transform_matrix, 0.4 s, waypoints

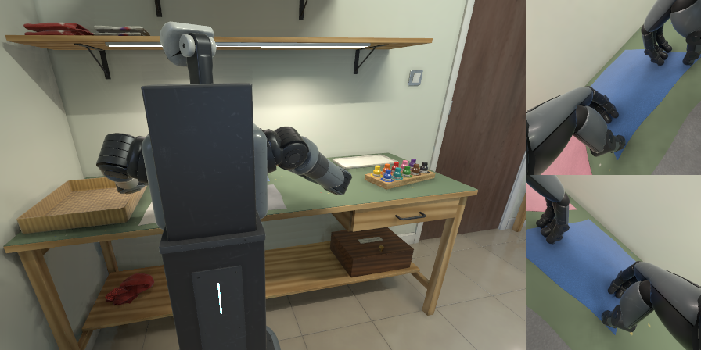R 580 -239 16, 0 0 -100, 100 7 0, 33, tips 17 21 123, 26 70 125, 6 72 124, -15 72 121. L 580 -55 18, -1 -1 -100, -96 28 1, 34, tips 17 -22 124, 26 -72 125, 6 -72 124, -15 -72 121. Base. Camera -621 -19 489, 92 -17 -36, -19 -98 -2
right matrix: -0.072 0.997 -0.001 0.580 0.997 0.072 -0.001 -0.239 -0.001 -0.001 -1.000 0.016; gripper: 0.033; thumb: 0.017 0.021 0.123; index: 0.026 0.070 0.125; middle: 0.006 0.072 0.124; ring: -0.015 0.072 0.121
left matrix: -0.276 -0.961 -0.010 0.580 -0.961 0.277 -0.008 -0.055 0.010 0.007 -1.000 0.018; gripper: 0.034; thumb: 0.017 -0.022 0.124; index: 0.026 -0.072 0.125; middle: 0.006 -0.072 0.124; ring: -0.015 -0.072 0.121
base: 0.000 0.000 0.000

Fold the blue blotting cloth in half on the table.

right matrix: -0.066 0.998 -0.007 0.580 0.998 0.066 -0.003 -0.239 -0.002 -0.007 -1.000 0.010; gripper: 0.034; thumb: 0.017 0.022 0.123; index: 0.026 0.073 0.125
left matrix: -0.276 -0.961 -0.009 0.580 -0.961 0.276 -0.009 -0.055 0.011 0.006 -1.000 0.012; thumb: 0.017 -0.021 0.123
